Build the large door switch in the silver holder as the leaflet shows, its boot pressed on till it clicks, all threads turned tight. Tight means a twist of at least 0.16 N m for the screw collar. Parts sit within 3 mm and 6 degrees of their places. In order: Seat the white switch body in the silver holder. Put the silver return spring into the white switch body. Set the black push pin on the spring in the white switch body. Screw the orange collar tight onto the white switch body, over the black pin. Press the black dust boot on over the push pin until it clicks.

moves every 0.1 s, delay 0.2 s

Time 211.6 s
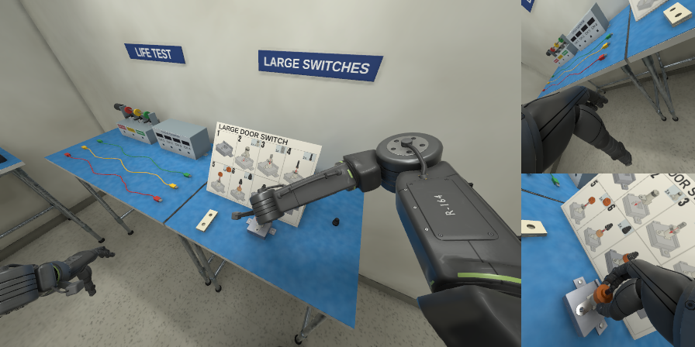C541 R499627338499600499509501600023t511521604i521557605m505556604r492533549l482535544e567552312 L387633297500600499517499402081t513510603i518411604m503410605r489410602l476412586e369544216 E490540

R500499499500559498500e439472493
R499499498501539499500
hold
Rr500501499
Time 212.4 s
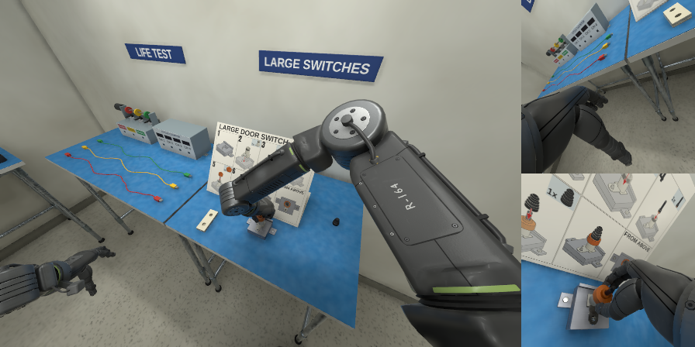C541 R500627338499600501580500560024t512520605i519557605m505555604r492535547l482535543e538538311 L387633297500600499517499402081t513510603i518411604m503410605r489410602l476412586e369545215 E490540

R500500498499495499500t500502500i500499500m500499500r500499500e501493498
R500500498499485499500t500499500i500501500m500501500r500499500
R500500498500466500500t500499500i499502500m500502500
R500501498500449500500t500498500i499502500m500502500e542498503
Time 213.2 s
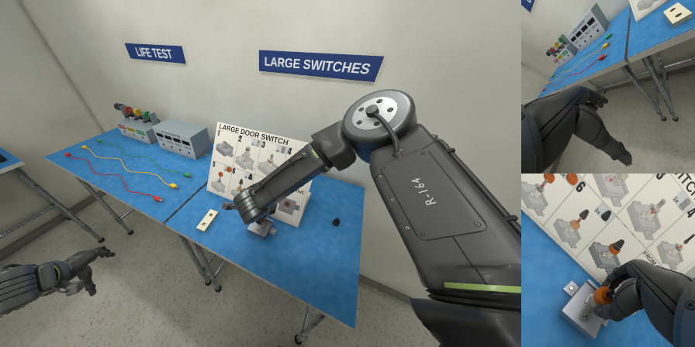C541 R500627339500600500529500596030t512517605i519560606m505559605r492535547l482535543e547534311 L387633297500600500517499402081t513510603i518411604m503410605r489410602l476412586e370544215 E490540

R500500498501434501500e575535487
R501500499501437501500m500501500r500500502l500499502e557523485
R500501498500443501500r500500502e534506488
R499503494499448501500l501499502
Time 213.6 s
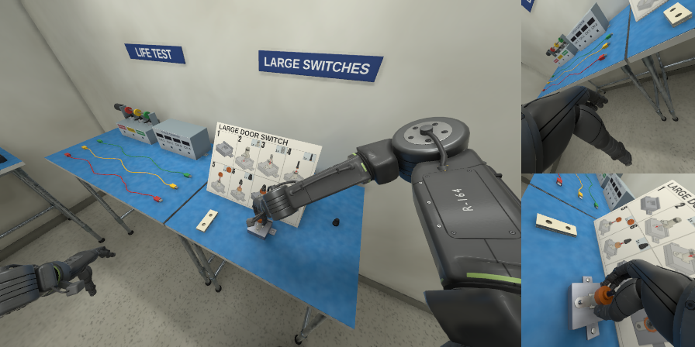C541 R499627338501600499452502588032t512516605i520561606m505560605r492535549l482535544e571544310 L387633297500600499517499402081t513510603i518411604m503410605r489410602l476412586e369545215 E490540

R498502494499455502500r500500502l500500501e492475498
R497499499501462502500l500500501e494488500
R497498502502469502500l500500501
R498499500501470501500r500500501
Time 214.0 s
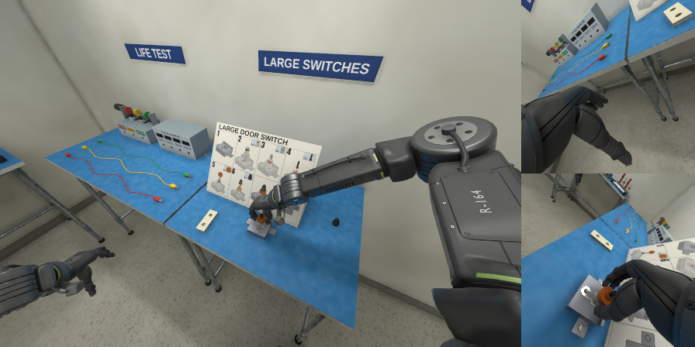C541 R500627337502600498410502543032t512516605i520561606m505561605r492535551l482534546e578543307 L387633297500600499517499402081t513510603i518411604m503410605r489410602l476412586e369545215 E490540

R499500498500468501500r500500502l501499502
R500500497500458501500m500501501l501499502
R500500497500446501500r500500502e490546507
R499500497500438501500t500501500m500501500r500500502l500500502
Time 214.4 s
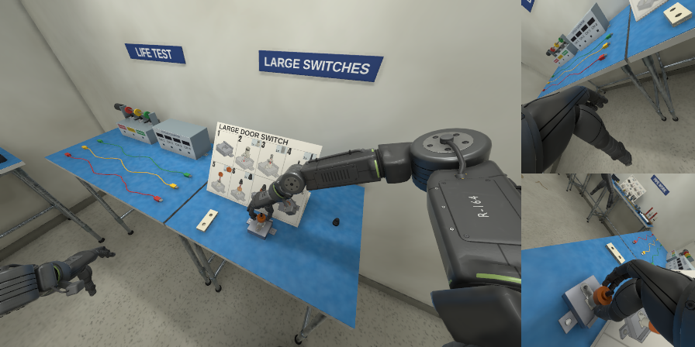C541 R499627339501600500400501507032t512516605i520561606m505561605r492534553l482533548e580548307 L387633297500600500517499402081t513510603i518411604m503410605r489410602l476412586e369544215 E490540

R497499497499438501500
R497499496499456501500
R498499497500477500500r500499501
R500500497
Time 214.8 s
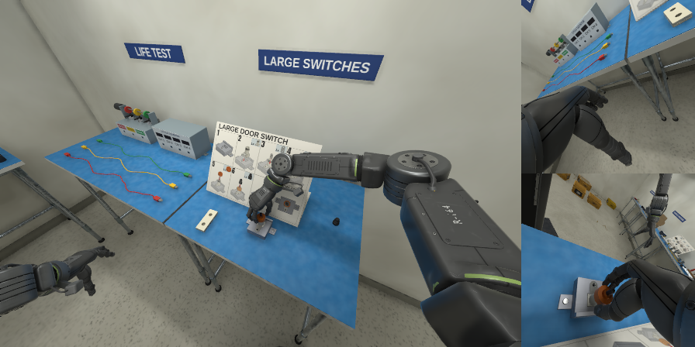C541 R499626338500600500419500442032t512517605i520561606m505562605r492534555l482533550e574560310 L387633297500600499517499402081t513510603i518411604m503410605r489410602l476412586e369544215 E490540

R500500498501498500500
hold
R499501499
hold
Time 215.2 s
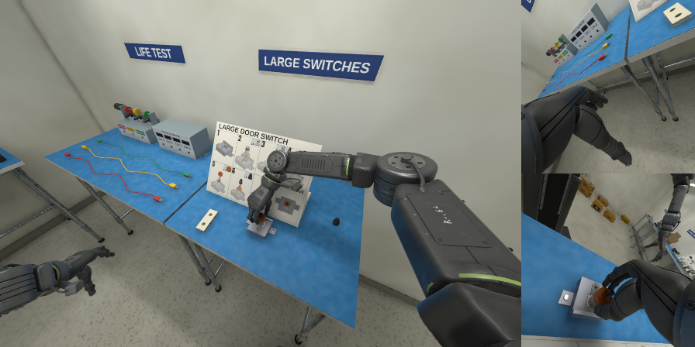C541 R499626338499600500427499432032t512517605i520561606m505562605r492534556l482533550e570562311 L387633297500600500517500402081t513510603i518411604m503410605r489410602l476412586e369544215 E490540

R499501498500501499500t500504500i500496500m500498500
R500501498500504499500t500506500i500494500m500495500e499497500
R500501498500511499500i500494500
R500501499501529499500t500501499i500499499m500495500
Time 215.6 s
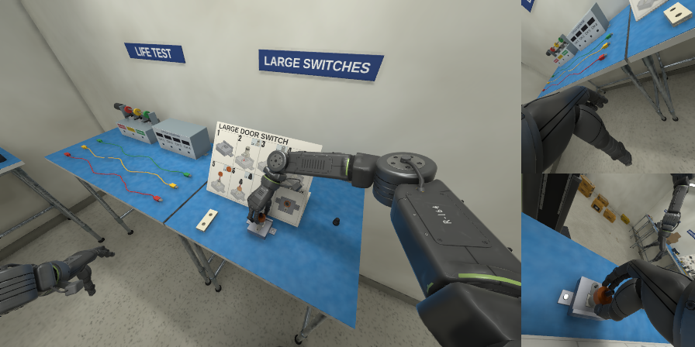C541 R499626338500600500426500432029t512519605i520559606m505561605r492534556l482533550e570562311 L387633297500600499517499402081t513510603i518411604m503410605r489410602l476412586e369544215 E490540

R499501498501547499500t501503499i500497499m501500500
R500501498501560500500t502510498i499494499m500498499r500500499l500500499e532480488 Le499503502
R499501498500563500500t503517496i499491498m500495498r500500497l500500498
R498500497500554501500t503520494i498488497m499491497l501500498
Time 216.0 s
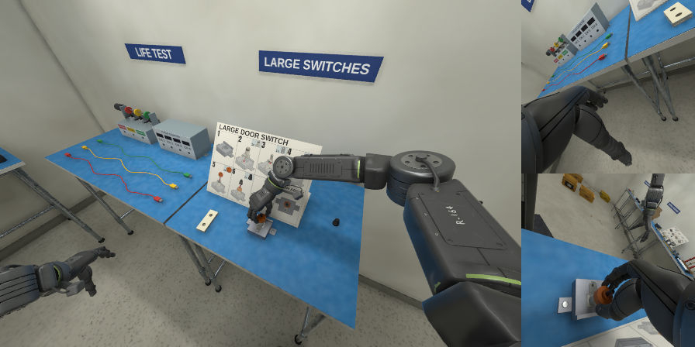C541 R500627338502600500407502464027t511519604i520558605m506558605r492534556l482533550e576560309 L387634297500600499517499402081t513510603i518411604m503410605r489410602l476412586e369545215 E490540

R497501495500543501500t503519495l501500498
R498501493500535500500t504518495r500500498l501501498e488465499
R498502493499534500500r500500498e496487499
R499502496500543500500r500500498l500500498e513521498
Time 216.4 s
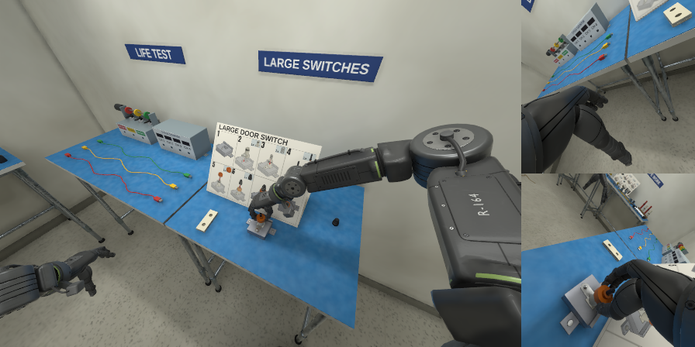C541 R499627338501600500403501526024t511521604i520557606m505557605r492533553l483533548e579546307 L387633297500600499517499402081t513510603i518411604m503410605r489410602l476412586e369545215 E490540

R499501498501554500500e515538500
R500501500502563501500r500500498l500500498
R499501500502567501500e481523510
R499501499501568500500e465509514
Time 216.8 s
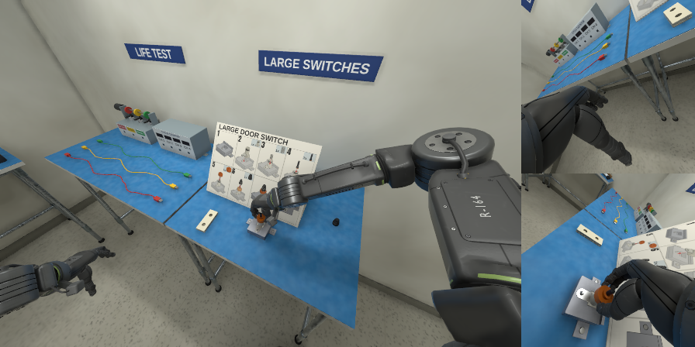C541 R499627338501600498429502571024t511521604i520557606m505557605r492533551l482533546e580547307 L387633297500600499517499402081t513510603i518411604m503410605r489410602l476412586e369545215 E490540

R498501498501567500500m500493497r500501498l500501499e451491515
R499501498500567499500e438476512
R500501498500567498500e431466507
R500500498500567498500e427463500
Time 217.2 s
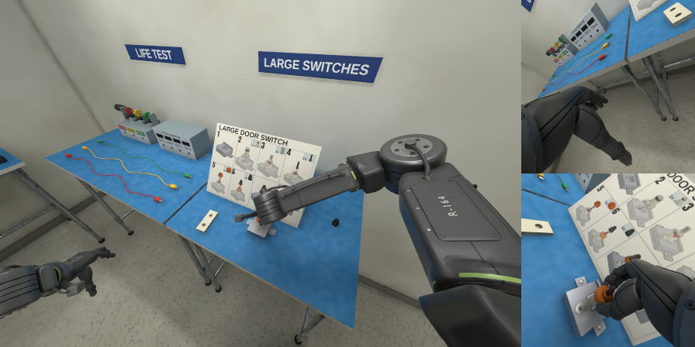C541 R499627338498600499502501600024t511521604i520557606m505557605r492534549l482534544e569552312 L387634297500600499517499402081t513510603i518411604m503410605r489410602l476412586e369545215 E490540

R500500499501565498500e432468494
R499500499501547499500r499501499l500501499e454480493
R499500499500526499500
hold
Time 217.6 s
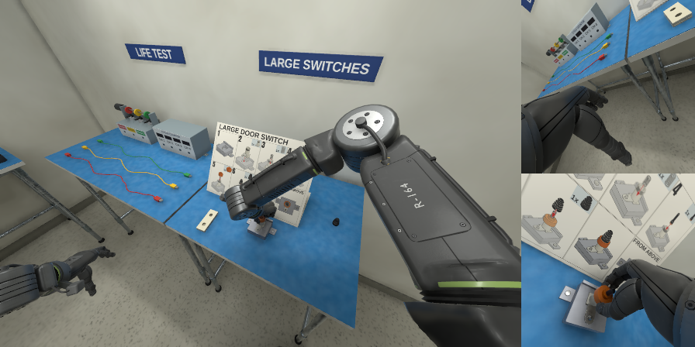C541 R500627339499600500571501570024t511521604i520557606m505557605r492534548l482535544e545540313 L387633297500600499517499402081t513510603i518411604m503410605r489410602l476412586e370545216 E490540

Rt504516495i499490497m500494498r500501499
Rt504515497i499491498m500495499
Rt504517495i499490497m500495498r500501500
Rt503514496i499492498
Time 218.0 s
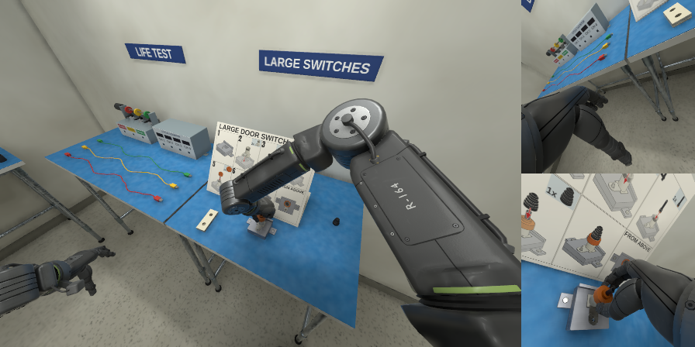C541 R500627339499600500580501560024t512521604i520557606m505557605r491536547l482535543e538537311 L387633297500600500517499402081t513510603i518411604m503410605r489410602l476412586e369544215 E490540

R499501498500496500500t501506499i500497499m500498499e501495499
R499501498500490500500t500499500i500501500m500501500
R499500498500473500500t500499500
R499501499500455500500t500498500i500502500m500502500e533495502
R500501499500442500500t500498500i500502500m500503500e550499503
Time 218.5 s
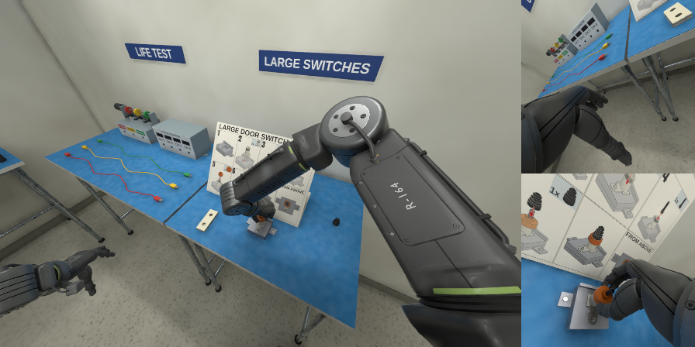C541 R500627338499600500577501563026t512520605i520558606m505557605r491536547l482535543e537536311 L387633297500600499517499402081t513510603i518411604m503410605r489410602l476412586e370544215 E490540

R499500498500436500500t500498500i500503500m500503500e565510503
R499500497500434500500t500498500e578522500
R499500497501434501500t500499500m500501500r500499500e584535495
R500500498501434501500r500500501l500500502e581536488
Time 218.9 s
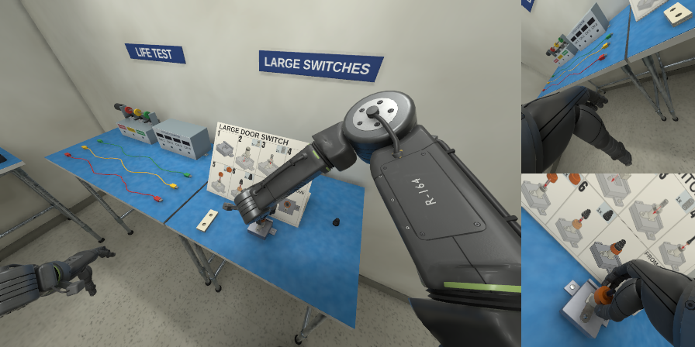C541 R500627339500600499527501596031t512517605i520560606m505560605r491536547l482535543e550535311 L387633297500600499517499402081t513510603i518411604m503410605r489410602l476412586e370545215 E490540

R500500499501435501500t500501500r500497503l500498504e565527485
R500500498501440501500t501501500r500499505l501497504e544513486
R499501497500446501500r500499503l501498504
R498502494499452501500r500500502l500500502e496477497
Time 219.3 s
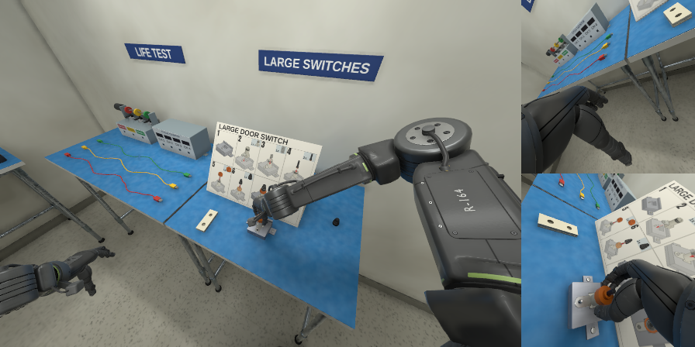C541 R499627338501600498450502587033t512516605i520562606m505561605r492535548l481535544e574545309 L387633297500600499517499402081t513510603i518411604m503410605r489410602l476412586e369544215 E490540

R497500497500459502500r500500502l500500502e494483499
R497498501501466502500
R498498501502469502500r500500502
R499500498501469501500r500500502l501500501
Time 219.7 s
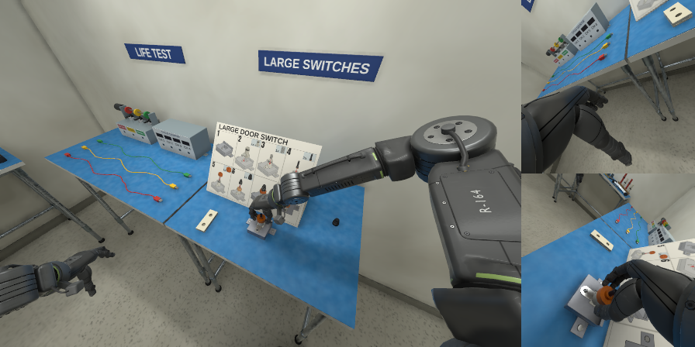C541 R500627337502600498409503542033t513517605i520562606m505562605r492534552l482533548e578542307 L387633297500600499517499402081t513510603i518411604m503410605r489410602l476412586e369544215 E490540

R500501497500461501500
R500501497499449500500r500500502e495548505
R499500497499440501500r500500501
R497499497499435501500
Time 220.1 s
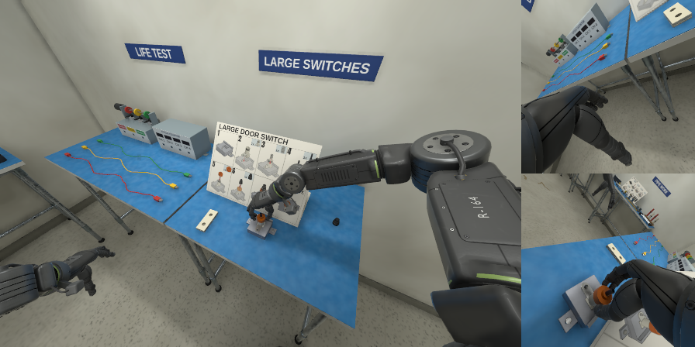C541 R500627339501600500400501505033t513517605i520562606m505561605r492534554l482533550e580551307 L387633297500600500517500402081t513510603i518411604m503410605r489410602l476412586e369544215 E490540

R497499496500449502500e464518512
R498499497500471501500
hold
hold
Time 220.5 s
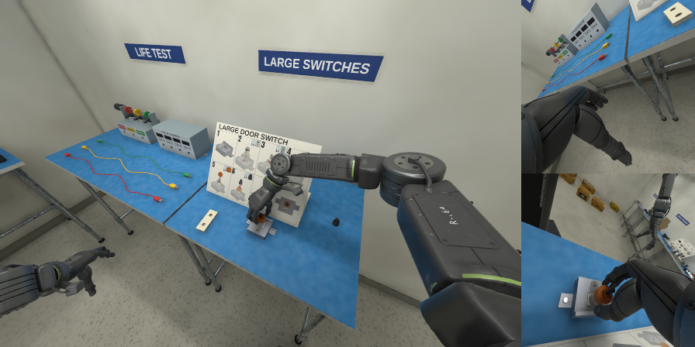C541 R499627338500600500421500439033t513517605i520562606m505561605r492534555l482533550e572562311 L387633297500600499517499402081t513510603i518411604m503410605r489410602l476412586e369544215 E490540

hold
Rt500501500i500498500
R499501498501503499500t500505500i500494500m501496501
R499501498501507500500i500494500
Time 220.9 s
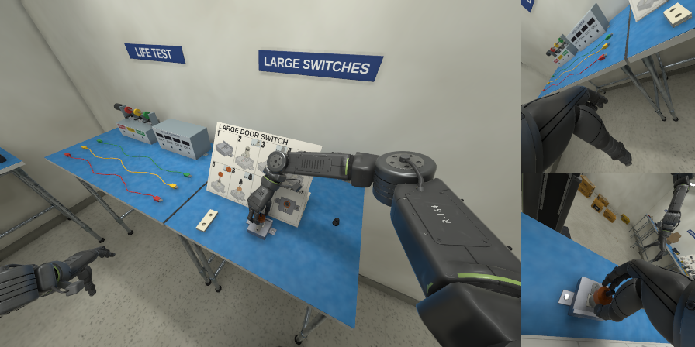C541 R499626338500600500427500432033t513517605i520562606m505561605r492534555l482533550e570562312 L387633297500600500517500402081t513510603i518411604m503410605r489410602l476412586e369544215 E490540

R500501498501523500500t500505500i500494500m500496500
R500501498500542500500t500502499i499497499m500499499e529493490
R500501498500557499500t501509498i499495498m500496498r500500499
R500501498500563499500t503516496i498492498m500493498r500500497l500500498e525468489
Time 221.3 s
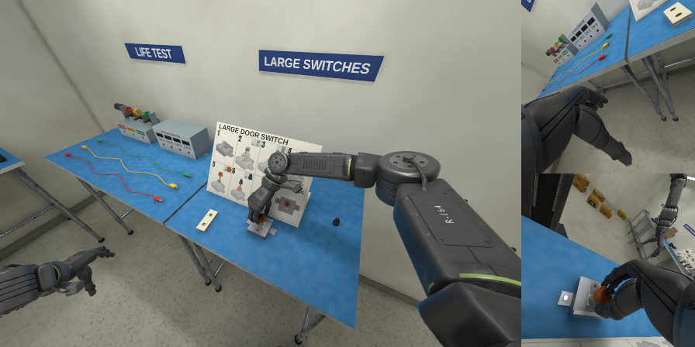C541 R500627338500600500420500440027t512519605i521558606m506558606r492534555l482533550e572561311 L387633297500600499517499402081t513510603i518411604m503410605r489410602l476412586e369544215 E490540

R498501497500558500500t504519495i498490497m499491497
R497501496500548501500i498489497
R498502494500539501500r500500498l501500498e490465499
R499502493500535500500r500500498e497487499
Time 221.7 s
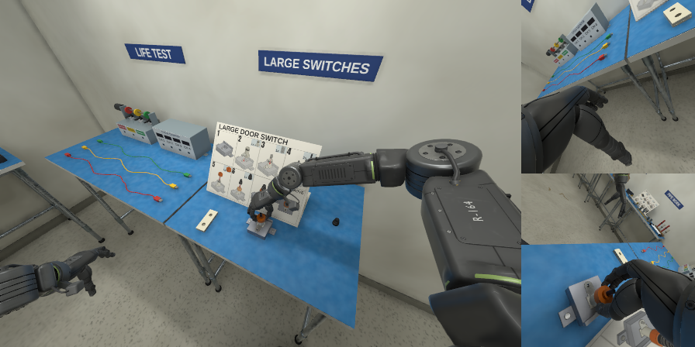C541 R499627338502600500400502505024t512521604i520558606m505558605r492534553l482533548e580551308 L387633297500600499517499402081t513510603i518411604m503410605r489410602l476412586e369544215 E490540

R499502495500542500500m500493498r500500498l501500498e513520498
R500501498501553500500
R500501500501563501500r500500498l500500498
R499501500502567500500e485527509
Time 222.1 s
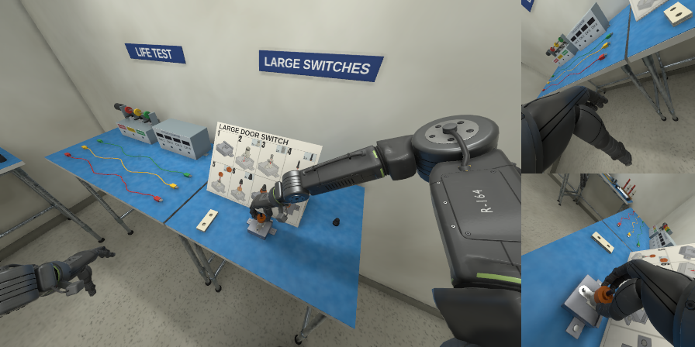C541 R500627338502600499413502549024t511521604i520557605m504557605r492534551l483533546e579544307 L387633297500600499517499402081t513510603i518411604m503410605r489410602l476412586e370544215 E490540

R499501499501568500500e467513514 Le499504501
R498501498501567499500r500501498l500501499e451493516
R499501498501567499500e438477514
R499501498501566499500e431465508
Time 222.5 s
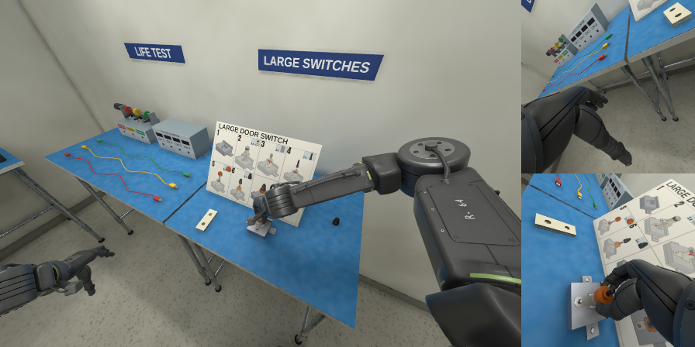C541 R499626338500600499470501596024t512521604i520557605m505557605r492533549l482533544e575553310 L387632297500600500517500402081t513510603i518411604m503410605r489410602l476412586e369543215 E490540

R500501498501567498500e427460500
R500500499500566498500e431465494
R500500499500550499500e451478493
R499500499
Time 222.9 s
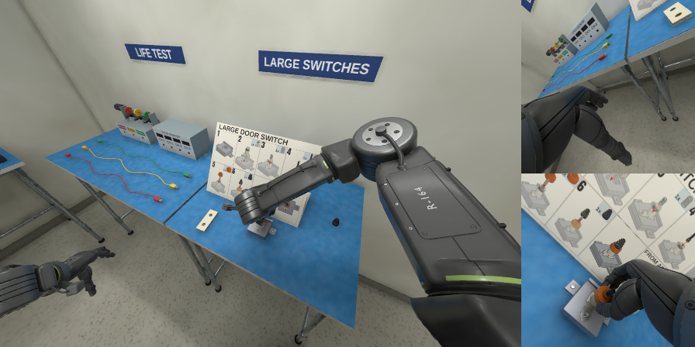C541 R500627338499600499547501588024t512521604i520557605m505557605r492534548l482534544e551544314 L387633297500600499517499402081t513510603i518411604m503410605r489410602l476412586e369545215 E490540

hold
Rt503516496i499490498m500494498r499501499l500501499
R500501498500501499500t503513497i499492498m501496499
hold
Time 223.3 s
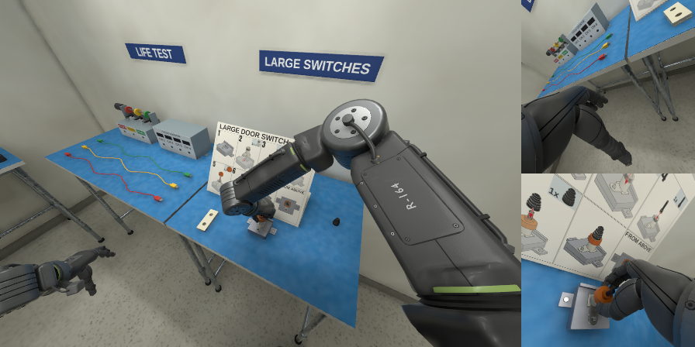C541 R500627339499600500580501560024t512521604i520557605m505557605r492534548l482534544e539538312 L387633297500600500517499402081t513510603i518411604m503410605r489410602l476412586e370545215 E490540

Rr500501500
Rt502512497i499493498
R499501498500497500500t501505499i500497499m500498499e504497500
R499501498500492500500t500499500i500501500m499500500r500499500e504493499
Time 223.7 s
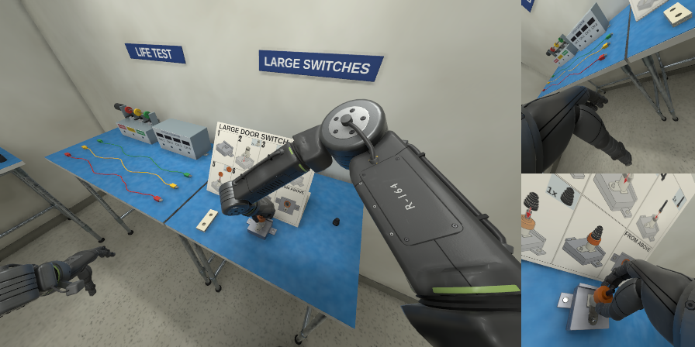C541 R500627338499600500580500560025t512520604i520557606m506557605r491535547l482535543e538538311 L387633297500600499517499402081t513510603i518411604m503410605r489410602l476412586e370545215 E490540

R499501499500475500500t500499500m500501500
R499500499500456500500t500499500i500502500m500502500e531493501
R500500499500442500500t500498500i500502500m500503500e549498502
R500500498500436500500t500498500i500503500m500503500e563507502
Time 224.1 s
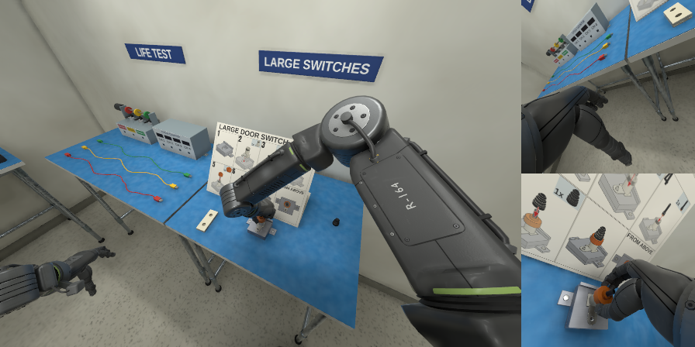C541 R500627338499600500573501568027t512518605i520558606m505558605r492535547l482535543e538536311 L387633297500600499517499402081t513510603i518411604m503410605r489410602l476412586e369545215 E490540

R499500497500435500500t500497500e576520500
R498500497500434500500t500499500e583534496
R499501498500434500500i500501500r500500503l500499503e580537490
R500501499501434501500t500501500r500499503e568527485
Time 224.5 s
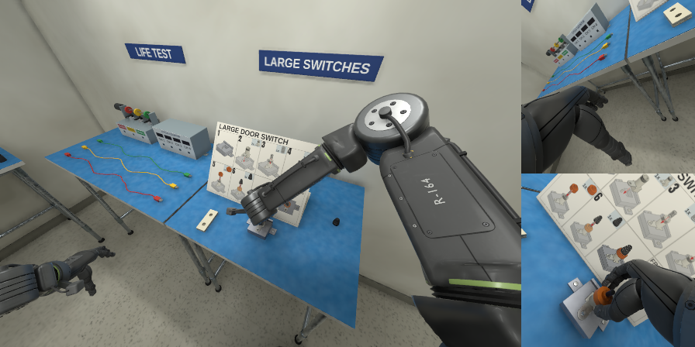C541 R500627338500600499509501600033t512516605i520561606m505561605r492535547l482535543e555536312 L387633297500600499517499402081t513510603i518411604m503410605r489410602l476412586e369544215 E490540

R501501498501440501500r500499506l501498503e546516486
R500501497500446501500l500499504
R498502494499451501500e500478496
R497500497500458502500r500500502l500500503e494482499
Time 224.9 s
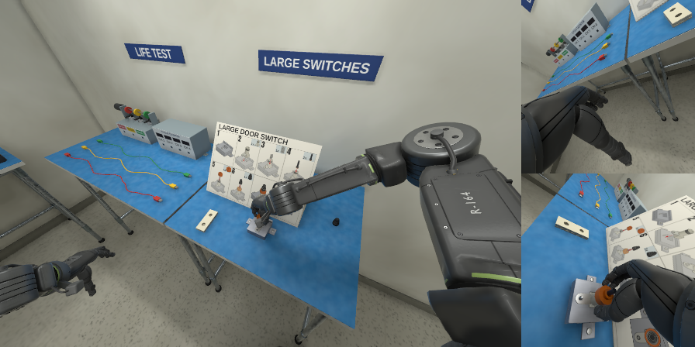C541 R499627338502600499437502577033t512516605i520562606m505561605r492534551l482534546e577546308 L387633297500600499517499402081t513510603i518411604m503410605r489410602l476412586e369544215 E490540

R497498501501465502500
R498498501501469502500r500500501
R499500498501469501500r500500501
R500500497500460501500
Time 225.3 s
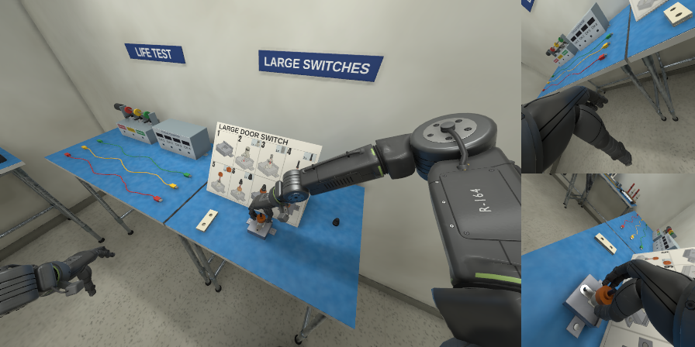C541 R500627338501600499406502534033t512517605i520562606m505562605r492533554l482533549e577541307 L387633297500600499517499402081t513510603i518411604m503410605r489410602l476412586e369545215 E490540

R500500497500449500500
R499500497499439501500e479541509
R497500496499435501500
R497499497499449502500
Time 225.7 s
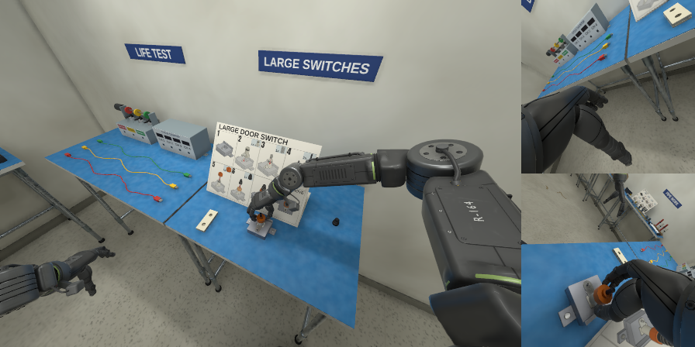C541 R500627339502600500401502489033t512517605i520562606m505562605r492533555l482533550e580555308 L387633297500600500517500402081t513510603i518411604m503410605r489410602l476412586e369545215 E490540

R498499497500471501500
hold
hold
hold
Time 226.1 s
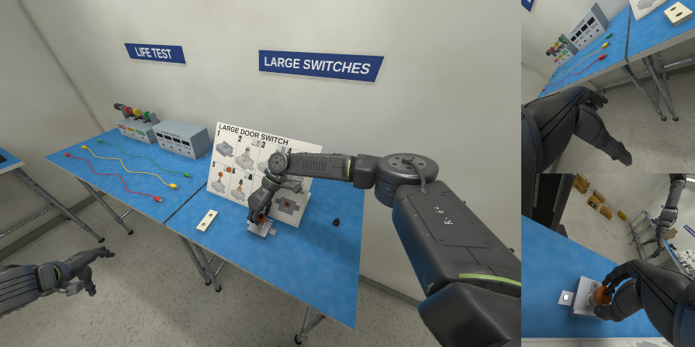C541 R500627338500600500425499434033t512517605i520562606m505562605r492533555l482533550e571563311 L387633297500600499517499402081t513510603i518411604m503410605r489410602l476412586e370545215 E490540

Rt500501500i499498500m500499500
R499501499500503499500t500505500i499494500m500495500
R499501498500507499500m500495500
R499501498501523500500t500505500i500494500m500495500e513496497
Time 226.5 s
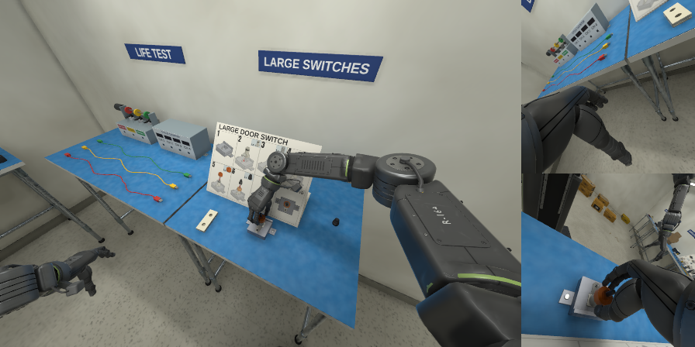C541 R499627338500600500427500432033t512517605i520562606m505561605r492533555l482533550e570563311 L387633297500600499517499402081t513510603i518411604m503410605r489410602l476412586e369545215 E490540

R500501498501542500500t501502499i500498499m500499499
R500501498501557500500t502510498i500496499m500497499r500500499l500500499e533481489
R500501498500563500500t503517496i499493498m500493498r500500497l501500498
R498501497500558500500t503519495i499491498m499491497e509460494
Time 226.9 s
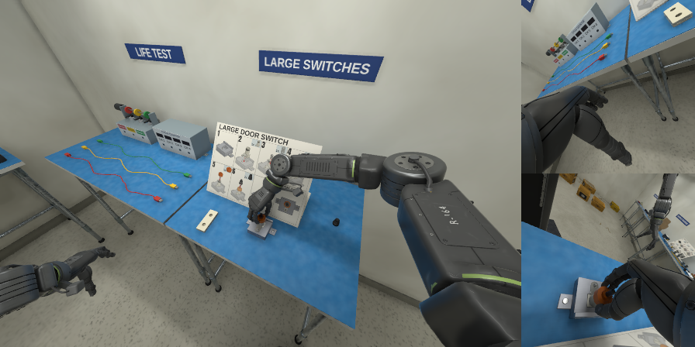C541 R500627338501600500413501451026t511519605i520557606m505558606r492533555l482533550e575561310 L387633297500600499517499402081t513510603i518411604m503410605r489410602l476412586e369545215 E490540

R497501496500548501500i498489497m499490496l501500498
R498502494500539500500r500500498l501500498e489462499
R498502493499535500500m500491497r500500498e497487499
R499502495499542500500r500500498l500500498e513522498
